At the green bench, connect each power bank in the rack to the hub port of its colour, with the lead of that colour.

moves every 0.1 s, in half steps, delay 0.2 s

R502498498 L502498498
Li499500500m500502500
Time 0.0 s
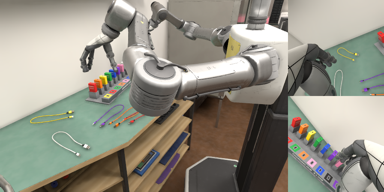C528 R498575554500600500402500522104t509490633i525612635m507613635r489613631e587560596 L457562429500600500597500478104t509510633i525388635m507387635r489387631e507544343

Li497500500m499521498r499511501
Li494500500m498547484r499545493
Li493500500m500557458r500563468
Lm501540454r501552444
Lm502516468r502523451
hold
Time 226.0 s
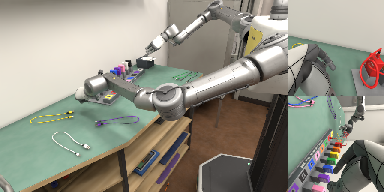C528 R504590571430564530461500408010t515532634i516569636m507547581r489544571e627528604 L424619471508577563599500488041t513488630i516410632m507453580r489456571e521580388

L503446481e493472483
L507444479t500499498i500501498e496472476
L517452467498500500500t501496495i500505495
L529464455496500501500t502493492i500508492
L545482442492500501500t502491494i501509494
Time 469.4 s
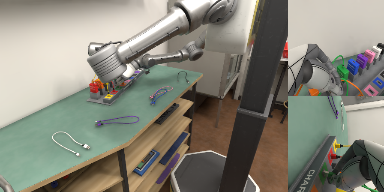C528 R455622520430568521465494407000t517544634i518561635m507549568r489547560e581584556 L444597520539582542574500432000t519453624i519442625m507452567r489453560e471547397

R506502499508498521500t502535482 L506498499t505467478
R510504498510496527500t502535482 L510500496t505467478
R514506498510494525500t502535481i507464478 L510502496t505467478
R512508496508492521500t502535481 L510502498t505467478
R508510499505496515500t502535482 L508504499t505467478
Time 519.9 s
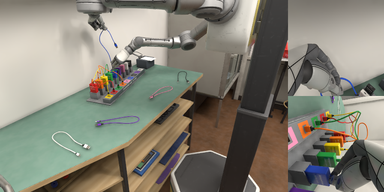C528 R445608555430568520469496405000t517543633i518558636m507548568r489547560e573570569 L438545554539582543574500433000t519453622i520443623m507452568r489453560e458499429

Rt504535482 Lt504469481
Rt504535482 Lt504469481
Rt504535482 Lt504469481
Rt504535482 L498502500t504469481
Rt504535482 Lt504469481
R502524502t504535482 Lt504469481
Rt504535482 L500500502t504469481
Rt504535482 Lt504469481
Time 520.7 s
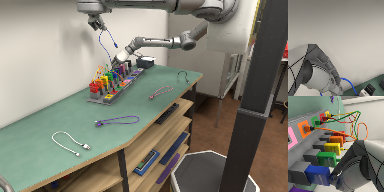C528 R445608555430568520469496405000t517543633i518558636m507548568r489547560e573570569 L438545554539582543574500433000t519453622i520443623m507452568r489453560e458500429

R502518502502500498500t504535482 Lt504469481
R502510500504502497500t504533483i508462478 Lt504469481
R502502500504502497500t502517493i504481492 Lt504469481
R502498498504502499500t500500499i500499500 Lt504469481
R504498499t500499500i500501500 Lt504469481
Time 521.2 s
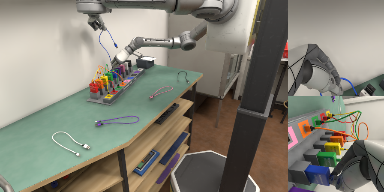C528 R445608555430568521468497405000t517543633i518558636m507548568r489547560e573570569 L438545554539582543574500433000t519453622i520443623m507452568r489453560e458500429

R504498499 Lt504469481
Ri500500499 Lt504469481
Rt500500499i500503500 Lt504469481
R504498499t500497499i499509499m500500501r500499501 Lt504469481
Rt499492500i499515498m500499506r500498505 Lt504469481
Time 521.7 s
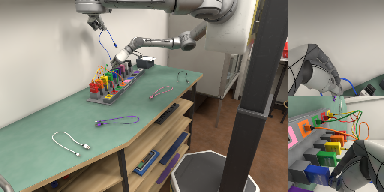C528 R444608555430568523467499405000t517539634i518558636m507548567r489547560e573571569 L437545554539582543574500433000t519453622i520443623m507452568r489453560e458499428

Rt498491500i498517498m500500506r500497507 Lt504469481
Rt499495501i499507500m500497505r500498507 Lt504469481
Rt500499501i500499501m500499506r500499506 Lt504469481
Rm500500506 Lt504469481
Ri500497500 Lt504469481
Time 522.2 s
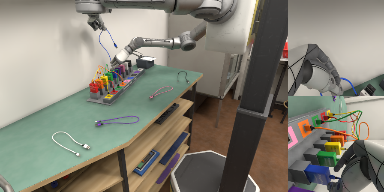C528 R445608555430568523467499405013t515530634i516574635m507546574r489544568e573571569 L437545554539582543574500433000t519453622i520443623m507452568r489453560e458499428

Lt504469481
Rm500500501r500500501 Lt504469481
Lt504469481
Lt504469481
Lt504469481
Lt504469481
Lt504469481
Lt504469481
L508496499t504469481
Lt504469481
Lt504469481
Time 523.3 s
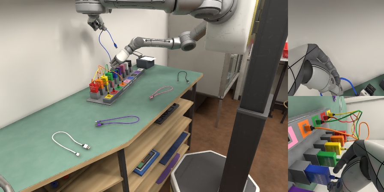C528 R445608555430568523467499405011t515531635i516570636m507547580r489544571e573571569 L437545554539582543574500433000t519453622i520443623m507452568r489453560e458499428

Lt504469481
Lt504469481
L506498501t504469481
R508494497 L510498500t504469481
R515490495 L514498498t504469481
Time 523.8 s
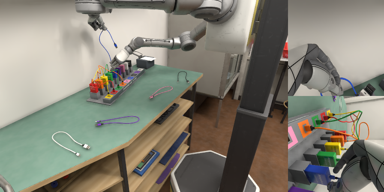C528 R445608555430568523467499405011t515531635i516570636m507547580r489544571e573571569 L438545554539582543574500433000t519453622i520443623m507452568r489453560e458499428

R529482491502500500500 L520498497t504469481
R539474488 L528496497t504469481
R551466488500502502500 L532496499t504469481
R561456486501502504500 L534498498t504469481
R569450489503504504500 L534498496t504469481
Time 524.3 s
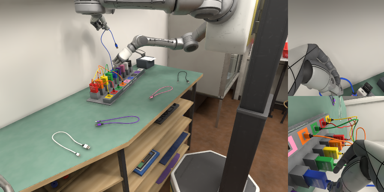C528 R451603553431568524467500406011t515531635i516570636m507547580r489544571e578573571 L442545554539582543574500433000t519453622i520443623m507452568r489453560e458499427

R571444490503506506500 L532498497t504469481
R574440494503506508500 L524498498t504469481e500494502
R572438496503506508500 L516498499t504469481e501492504
R563436502503506508500 L510498500t504469481e501502504
R552430508503508508500e528502508 Lt504469481
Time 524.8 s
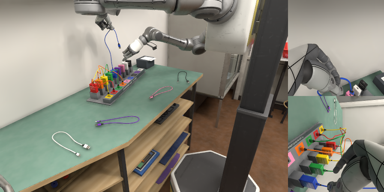C528 R470588550428563529463500407011t515531635i516570636m507547580r489544571e594580574 L449545553539582543574500433000t519453622i520443623m507452568r489453560e458500425

R535424515503508508500 Lt504469481
R522420521504508510500 Lt504469481
R512424526506508509500 Lt504469481
R504432526505508507500 Lt504469481
R501450518503506506500 Lt504469481
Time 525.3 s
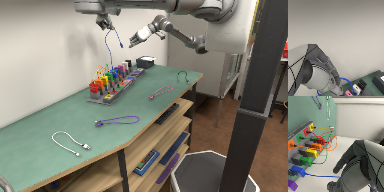C528 R480568554426556536456500410011t515531635i516570636m507547580r489544571e601580577 L450545553539582542574500433000t519453622i520443623m507452568r489453560e458499425

R502466512501504504500 Lt504469481
R503482506e492498499 Lt504469481
Lt504469481
Lt504469481
Lt504469481
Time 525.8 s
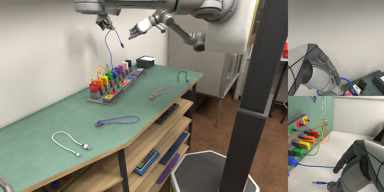C528 R480558558425553540452500412011t515531635i516570636m507547580r489544571e598576580 L450545553539582542574500433000t519453622i520443623m507452568r489453560e458499425

Lt504469481
Lt504469481
Lt504469481
Lt504469481
Lt504469481
Lt504469481
Lt504469481
R502498500502498500500 Lt504469481
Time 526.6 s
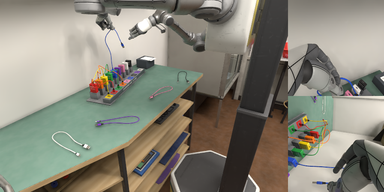C528 R480559558425553540452500412011t515531635i516570636m507547580r489544571e598577580 L450545553539582543574500433000t519453622i520443623m507452568r489453560e458499425

R498500502504494497500 Lt504469481
R493504505505488495500 Lt504469481
R485506509507480491500 Lt504469481
R480508511508474489500 Lt504469481
R478510514510472486500 Lt504469481
R476510514510470486500 Lt504469481
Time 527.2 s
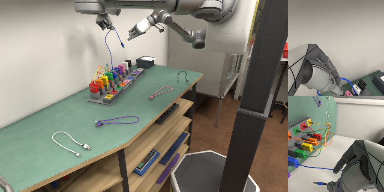C528 R478560559424555536461505408011t515531635i516570636m507547580r489544572e597571585 L450545553539582543574500433000t519453622i520443623m507452568r489453560e458499425

R476510514510470486500 Lt504469481
R478510512510472488500 Lt504469481
R475512510508476489500 Lt504469481
R475514510505482491500 Lt504469481
R477518508503488495500 Lt504469481
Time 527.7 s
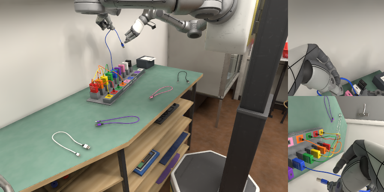C528 R471563562424561522486517403011t515531635i516570636m507547580r489544572e590555595 L450545553539582542574500433000t519453622i520443623m507452568r489453560e458499425

R479518506502494498500 Lt504469481
R484512503 Lt504469481
R492508501 Lt504469481
Lt504469481
Lt504469481
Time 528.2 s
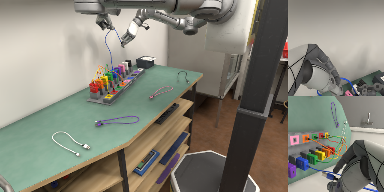C528 R464569564425564514499521402011t515531635i516570636m507547580r489544572e583551594 L450545553539582542574500433000t519453622i520443623m507452568r489453560e458499425

Lt504469481
Lt504469481
R502498498502502498500 Lt504469481
R502496498501502492500 Lt504469481
R502496498500502490500 Lt504469481
Lt504469481
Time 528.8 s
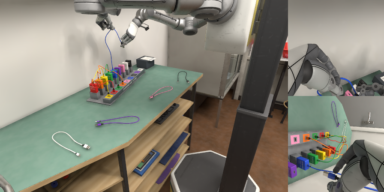C528 R463569565425565515499522402011t515531635i516570636m507547580r489544572e582551594 L450545553539582542574500433000t519453622i520443623m507452568r489453560e458499425

R502498500 Lt504469481
Rt500502500i500499500 Lt504469481
Rt501505500i500495500 Lt504469481
Rt501506500 Lt504469481
Rt501505500i501494500 Lt504469481
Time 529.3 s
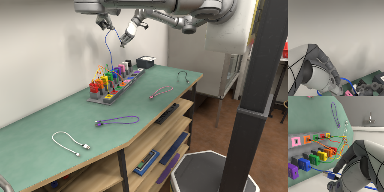C528 R463569564429568516499522402010t515532635i516570636m507547580r489544572e580549594 L450545553539582543574500433000t519453622i520443623m507452568r489453560e458499425

R504498499500500498500t501505500i501494500 Lt504469481
Rt501505500i501494500 Lt504469481
R502498500t501505500i501494500 Lt504469481
Rt500503499i500495499 Lt504469481
Rt502518493i503482492m500500498r500500498 Lt504469481
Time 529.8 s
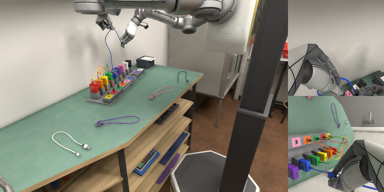C528 R463569565429569516499522402000t517540635i517561636m507547580r489544572e580549594 L450545553539582543574500433000t519453622i520443623m507452568r489453560e458499425

Rt504531485i506469483m500500496r500500497 Lt504469481
Rt505538480i508464479r500500497 Lt504469481
R506504497498502502500t505536480m500500497r500500497 L508502501t504469481
R511514494498504502500t505536481i508464479m500500497r500500497 L517510503t504469481
R519530491496506503500t505536481m500500497r500500497 L525524502t504469481
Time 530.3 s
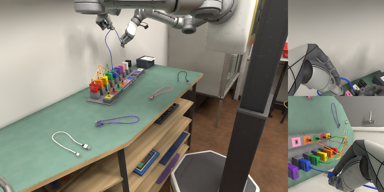C528 R463569564429569516499521402000t517542634i518559635m507547576r489544568e580548594 L450545553539582543574500433000t519453622i520443623m507452568r489453560e458499425

R524542488494510503500t504536481m500500497r500501497 L533538501t504469481
R532558485492514503500t505536481m500500497r500501497 L540554497t504469481
R539570479493516505500t504536481m500500497r500501497e548570474 L544568495t504469482
R539578479491516506500t504536481m500500497r500501497e553576465 L546576495t504469481
R537582480491518506500t504536481m500501497 L546582495t504469481
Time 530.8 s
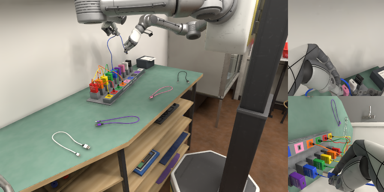C528 R469581562429568519489516402000t517542634i518559635m507547571r489545563e588558592 L458556553539582542574500433000t519453622i520442624m507452568r489453560e458507425

R534584482491518506500t504536481r500501498 L540584497t504469481
R528584485491518506500t504536481r500501499 L536584500t504469481
R518580489491518506500t504536481m500501499 L525578502t504469481
R509574492490518504500t504536481 L512574502t504469481
R500562498492514501500t504536481 L501562504t504469481e512540512
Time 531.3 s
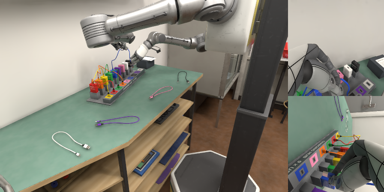C528 R478604557430566525472506404000t517542634i518559635m507548568r489546560e603578581 L468578553539582542574500433000t519453622i520442624m507452568r489453560e460527425

R492548501494510501500t504536481 L491548506t504469481
R485530505496506501500t504536481 L485530507t504469481
R483516507498504498500t504536481e478504489 L483518507t504469481
R485506507t504536481e477498494 L487508506t504469481
R490502504t504536481e482494499 L490502504t504469481
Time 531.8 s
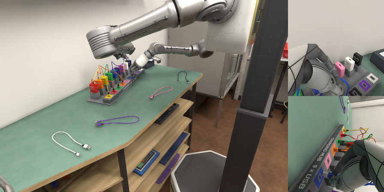C528 R475618558432567528462500407000t517542634i518559635m507549568r489546560e605585572 L466592554539582542574500433000t519453622i520442624m507452568r489453560e463537427

R494498503500500500500t504536481e486494502 L494498503t504469481
Rt504536481 Lt504469481
R502496500t504536481 Lt504469481
Rt504536481i508464478 Lt504469481
Rt504536481 Lt504469481
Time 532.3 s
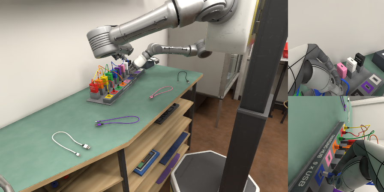C528 R473619559432568528462500408000t517542634i518559635m507549568r489546560e602585571 L464593556539582542574500433000t519453622i520442624m507452568r489453560e463537429

Rt504536481 Lt504469481
Rt504536481 Lt504469481
Rt504536481 L502498498t504469481
Rt504536481 Lt504469481
Rt504536481 Lt504469481
Rt504536481 Lt504469481
Rt504536481 Lt504469481
R502500500496498501500t504536481 L502502500t504469481
R502508502488494502500t504536481 L502508500t504469481
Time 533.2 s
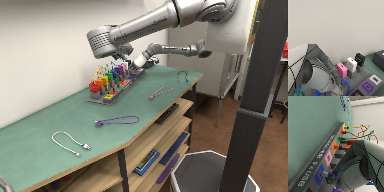C528 R473619559432568528462500408000t517542634i518559635m507549568r489546560e602585571 L464593555539582542574500433000t519453622i520442624m507452568r489453560e463537429

R503510504485492505500t504536481 L502510500t504469481
R499506504t504536481 L498506502t504469481
R496502503t504536481 L496502503t504469481
R496500501t504536481 L496502501t504469481
R494500501t504536481 L494502501t504469481
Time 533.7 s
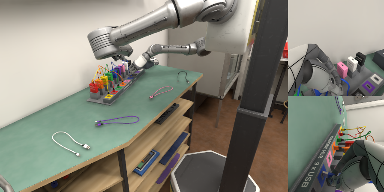C528 R473621559430568520466492406000t517542634i518559635m507549568r489546560e602583574 L463595556539582542574500433000t519453622i520442624m507452568r489453560e464538429

R494500501t504536481 L494500503t504469481
R496500501500500502500t504536481 L496498503t504469481
R500500500501500508500t504536481 Lt504469481
R504500499504500513500t504536481 Lt504469481
R508502497509498521500t504536481 L508498497t504469481
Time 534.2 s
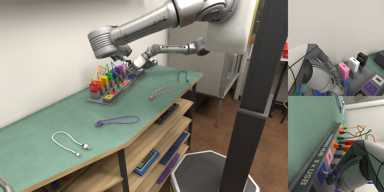C528 R471622560429568520466492406000t517542634i518559635m507549568r489546560e600582574 L461596557539582542574500433000t519453622i520442624m507452568r489453560e464538430

R512504496510496527500t504536481 L510500496t504469481
R512506496508492525500t504536481 L510502496t504469481
R508508497507494519500t504536481 L510504496t504469481
R506510497504498512500t504536481 L506506497t504469481
R506510497503502508500t504536481 L504506497t504469481
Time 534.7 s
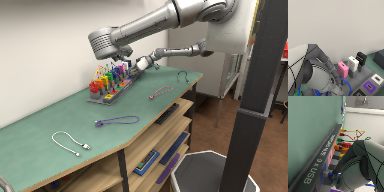C528 R472622560416550521471492405000t517542634i518559635m507549568r489546560e607584574 L463596556539582542574500433000t519453622i520442624m507452568r489453560e464539430

Rt504536481 Lt504469481
Rt504536481 L502500500t504469481
Rt504536481 Lt504469481
Rt504536481 Lt504469481
Rt503536481 Lt504469481
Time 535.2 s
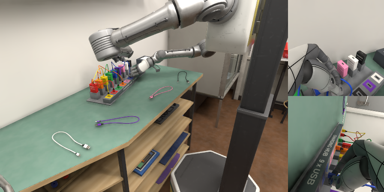C528 R473623559414546523471493405000t517542634i518559635m507549568r489546560e609585574 L463597556539582542574500433000t519453622i520442624m507452568r489453560e464540429

R500506498498496498500t503536481 L502500498t504469481
R500508498497494496500t503536481 L502502498t504469481
R502512500497496496500t503536481 L500502500t504469481
R502514500t503536481 L500504502t504469481
R500516500497498496500t503536481 Lt504469481
R500518500495498497500t503536481 L500504500t504469481
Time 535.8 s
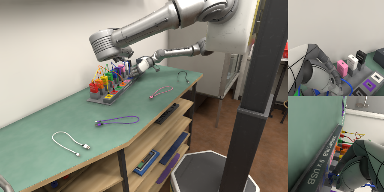C528 R473623559414546520473492404000t517542634i518559635m507549568r489546560e608583576 L463598556539582542574500433000t519453622i520442624m507452568r489453560e465540430

R500522500t505536481i508464479 Lt504469481
R500524500t505536481 L500504500t504469481
R502526500497498494500t505536481 L498504500t504469481
R500528500t505536481 L498504500t504469481
Rt505536481 Lt504469481
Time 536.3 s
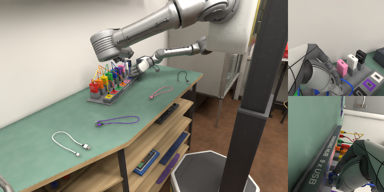C528 R473624560413546519474490404000t517542634i518559635m507549568r489546560e607582578 L464598556539582542574500433000t519453622i520442624m507452568r489453560e465541430

Rt505536481 Lt504469481
Rt505536481 Lt504469481
Rt505536481 Lt504469481
Rt505536481 Lt504469481
Rt505536481 Lt504469481
Rt505536481 L496502501t504469481
Rt505536481 Lt504469481
Rt505536481 Lt504469481
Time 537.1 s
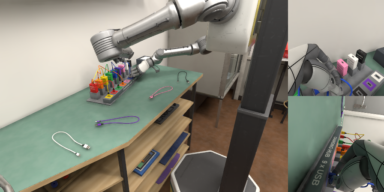C528 R473625559414547518475490404000t517543634i517559635m507549568r489546560e606581578 L464599556539582542574500433000t519453622i520442624m507452568r489453560e465541430

Rt505536481 L498500500t504469481
Rt505536481 Lt504469481
Rt505536481 Lt504469481
R500514498502502498500t505536481 Lt504469481
R500506498t504531485i507468483 Lt504469481
R500502498502502498500t501514495i502486495 Lt504469481
R500500498t500500499i500501500 Lt504469481
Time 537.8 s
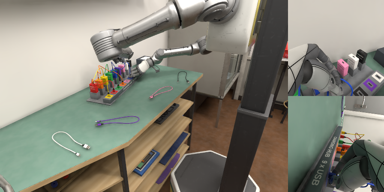C528 R473625559414547519474490404000t517543634i517559635m507549568r489546560e607582578 L463599556539582542574500433000t519453622i520442624m507452568r489453560e465541430

R500498498502500500500t500499500 Lt504469481
Lt504469481
R500498498t500499500i500500499 Lt504469481
Rt500499500i500502500 Lt504469481
Rt499495500i499506500m500500502r500499502 Lt504469481
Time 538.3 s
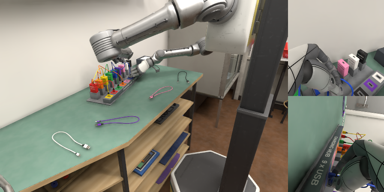C528 R473625559414547520473492404000t517540634i517561636m507549568r489546560e607582577 L462599556539582542574500433000t519453622i520442624m507452568r489453560e465541430

Rt499491500i499509500m500498504r500499506 Lt504469481
Rt499493500i499506500m500498508r500497507 Lt504469481
Rm500499504r500498507 Lt504469481
Rm500500502r500499505 Lt504469481
Rm499500502 Lt504469481
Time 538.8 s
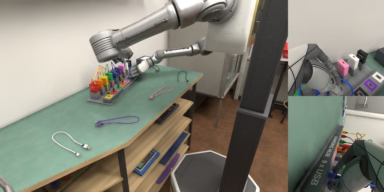C528 R473625559414547520473492404008t516533634i517568635m507548571r489545564e607582577 L462599556539582542574500433000t519453622i520442624m507452568r489453560e465541430

Rr500500502 Lt504469481
Rm500500502 Lt504469481
Rm500500502 Lt504469481
Rm500500502 Lt504469481
Rm500500502 Lt504469481
Rm500500502 Lt504469481
R502498498m500500502 L504498499t504469481
Rm500501502 L506498497t504469481
L506498497t504469481
